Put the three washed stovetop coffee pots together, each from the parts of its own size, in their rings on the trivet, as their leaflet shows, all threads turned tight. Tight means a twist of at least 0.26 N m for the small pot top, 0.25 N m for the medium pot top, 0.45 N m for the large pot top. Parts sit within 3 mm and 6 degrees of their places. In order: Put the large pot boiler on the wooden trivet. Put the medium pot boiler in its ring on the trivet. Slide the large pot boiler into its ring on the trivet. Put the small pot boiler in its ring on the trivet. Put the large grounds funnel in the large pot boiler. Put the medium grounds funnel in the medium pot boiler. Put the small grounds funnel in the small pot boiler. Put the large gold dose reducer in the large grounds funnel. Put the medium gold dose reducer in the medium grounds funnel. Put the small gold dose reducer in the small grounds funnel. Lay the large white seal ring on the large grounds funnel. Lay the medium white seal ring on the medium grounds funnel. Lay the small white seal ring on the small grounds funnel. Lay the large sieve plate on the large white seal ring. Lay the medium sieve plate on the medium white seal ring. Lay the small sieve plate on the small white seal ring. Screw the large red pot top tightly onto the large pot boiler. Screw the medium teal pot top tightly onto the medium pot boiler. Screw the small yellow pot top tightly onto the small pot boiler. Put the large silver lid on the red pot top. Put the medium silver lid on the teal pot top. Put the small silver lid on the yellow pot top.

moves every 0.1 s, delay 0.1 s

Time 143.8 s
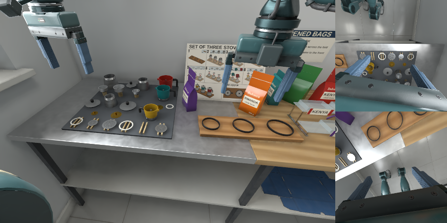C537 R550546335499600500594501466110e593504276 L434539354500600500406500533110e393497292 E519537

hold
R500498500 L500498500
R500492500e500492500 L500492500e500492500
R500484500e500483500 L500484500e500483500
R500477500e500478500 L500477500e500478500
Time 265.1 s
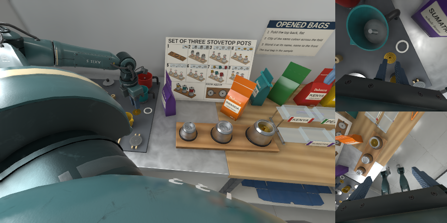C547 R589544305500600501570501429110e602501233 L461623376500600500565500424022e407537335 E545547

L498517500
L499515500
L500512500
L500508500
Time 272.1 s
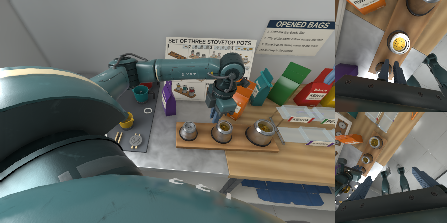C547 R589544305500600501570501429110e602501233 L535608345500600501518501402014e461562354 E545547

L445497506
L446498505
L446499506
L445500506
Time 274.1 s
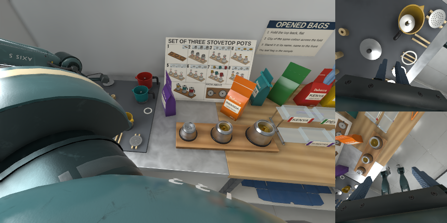C547 R589544305500600501570501429110e602501233 L419614357500600500519500402023e393513302 E545547

L447509506500500501500e496505492
L447510505e496508495
L448511505e495512497
L453512505
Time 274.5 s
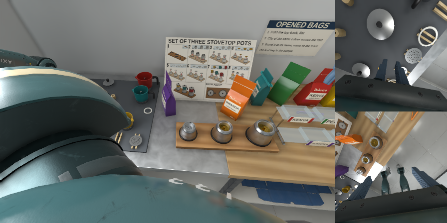C547 R589544305500600501570501429110e602501233 L399617359500600500519500402023e391515300 E545547

L461512504
L473512503
L485511502
L493507501
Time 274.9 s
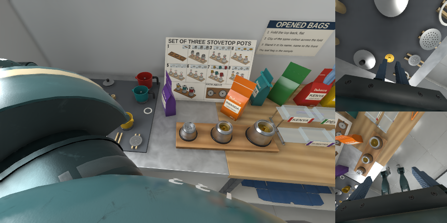C547 R589544305500600501570501429110e602501233 L384622360501600500519500402023e390521301 E545547

hold
hold
hold
L501506501
L501513502
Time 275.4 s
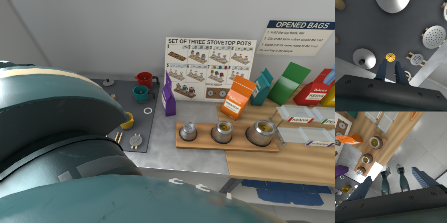C547 R589544305500600501570501429110e602501233 L383623360500600500518500402023e390522302 E545547

L501516502
L501514501
L500510500
L500507500
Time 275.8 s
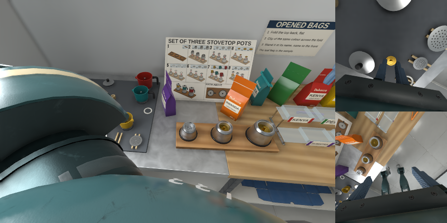C547 R589544305500600501570501429110e602501233 L384629361500600500519500402023e390525305 E545547

L500504500
L500502500
hold
hold
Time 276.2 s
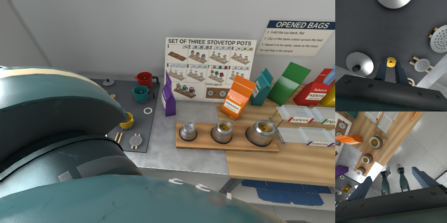C547 R589544305500600501570501429110e602501233 L383631361500600500519500402023e390526306 E545547

L500500500500500500477
hold
hold
hold
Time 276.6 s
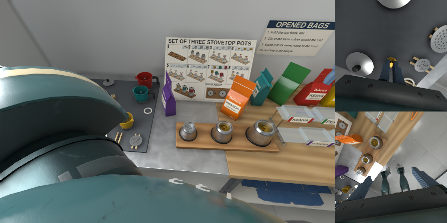C547 R589544305500600501570501429110e602501233 L383631361500600500519500402008e390526306 E545547

hold
hold
L502490500
L506480500
L520475500e500486491
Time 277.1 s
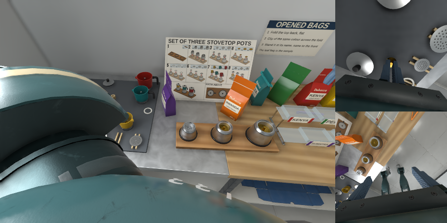C547 R589544305500600501570501429110e602501232 L384630361500600500519500402008e390525305 E545547

L536475501e502484493
L546479502e504485499
L551483501e504488502
L554486501
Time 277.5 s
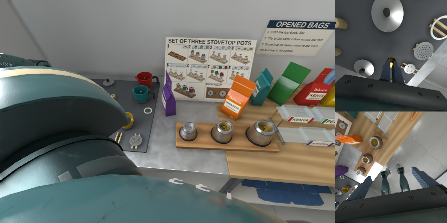C547 R589544305500600501570501429110e602501233 L397619361499600500519500402008e391518303 E545547

L554488500
L555490498
L555491497
L555492497500500499500
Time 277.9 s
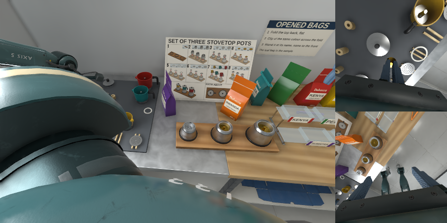C547 R589544305500600501570501429110e602501233 L420614361499600500518501402008e393515307 E545547

L555493496e505512519
L555494495
L555494495
L555495493499500499500
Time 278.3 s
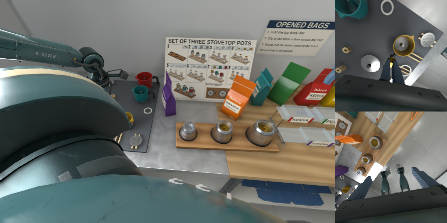C547 R589544305500600501570501429110e602501233 L443611360499600501518501402008e396519315 E545547

L555495493
L555496492
L554497490
L554498489
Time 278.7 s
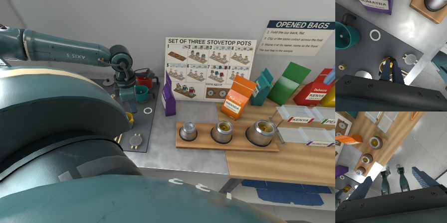C547 R589544305500600501570501429110e602501233 L467609357500600500518500402008e402530328 E545547

L555499489
L554499489
L554500488
L554502486e549531525
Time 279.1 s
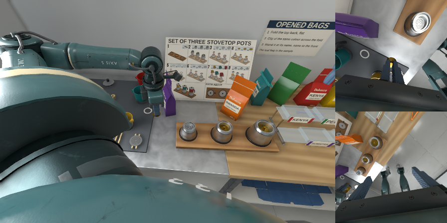C547 R589544305500600501570501429110e602501233 L490608352500600500518500402008e416545342 E545547

L552504486
L547506487
L538509488
L526510492
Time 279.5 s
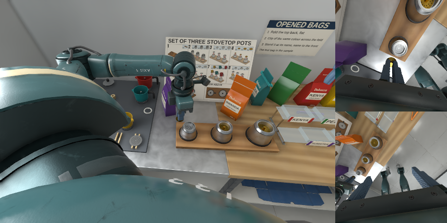C547 R589544305500600501570501429110e602501233 L512610347499600501518501402008e437558351 E545547

L514511496
L505508498
L501503500
hold
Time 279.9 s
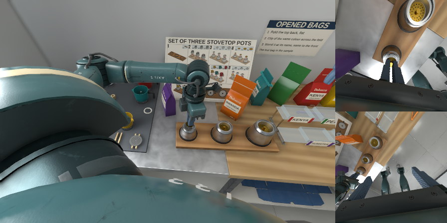C547 R589544305500600501570501429110e602501233 L519614344500600501518501402008e445562352 E545547

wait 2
L500500500
L500502500
L499504499499500500500
L499505499
